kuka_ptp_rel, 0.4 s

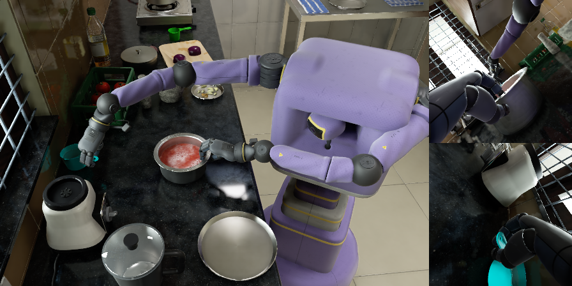R joints 91 69 -82 49 91 -48 -33, 577 -697 59, 5 -30 -95, 100 9 3, 3, tips 17 29 104, 26 47 106, 7 47 106. L joints 81 -20 -91 69 26 -18 50, 410 -355 73, 15 -61 -77, -20 75 -63, 3, tips 17 -30 105, 26 -49 106, 7 -49 106. Torso joints 296. Camera 1177 43 899, -68 -32 -66, -43 90 0

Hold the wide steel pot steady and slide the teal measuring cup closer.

R: PTP_REL {A1 -0.50, A2 1.60, A3 -0.60, A4 4.66, A5 -2.15, A6 0.80, A7 4.16}
R: GRIP(0.0)
L: PTP_REL {A1 -0.01, A2 0.04, A3 0.02, A4 0.07, A5 -0.03, A6 -0.03, A7 0.00}
L: GRIP(0.0)
